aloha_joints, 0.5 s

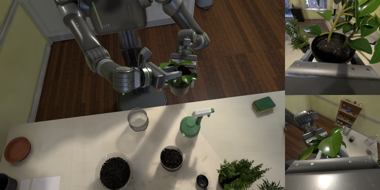R joints 80 -13 47 73 -96 103, 565 222 464, -34 83 -44, 83 49 28, 32. L joints 15 34 136 32 -69 -164, 545 247 353, 90 -30 -31, -31 -95 0, 92. Torso joints 916. Camera 1001 141 1052, -52 -6 -85, 8 99 -12
[0.257, 0.591, 2.369, 0.553, -1.210, -2.860, 0.84, 1.390, -0.220, 0.821, 1.266, -1.672, 1.806, 0.29, 0.916]

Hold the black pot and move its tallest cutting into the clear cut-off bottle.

[0.258, 0.591, 2.370, 0.553, -1.209, -2.860, 0.82, 1.380, -0.238, 0.824, 1.255, -1.657, 1.805, 0.06, 0.916]
